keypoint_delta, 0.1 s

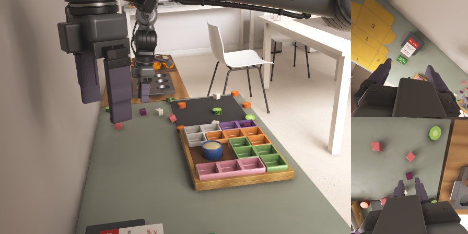R -147 447 1185, -14 99 0, -32 -4 95, 31. L -113 180 463, -3 100 -6, -57 3 82, 94. Base. Camera 517, -3 41 91, 100 7 0

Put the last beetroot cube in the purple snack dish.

R497502500506500500506500500 L500500500 B500500500
